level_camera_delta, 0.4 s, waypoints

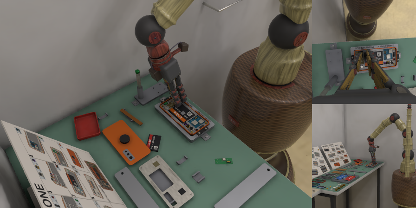R 45 672 671, 28 96 4, 57 -13 -81, 18. Base. Camera 1567, -3 72 69, 100 4 0

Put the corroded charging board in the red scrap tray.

R487496497519498480501 B500500500
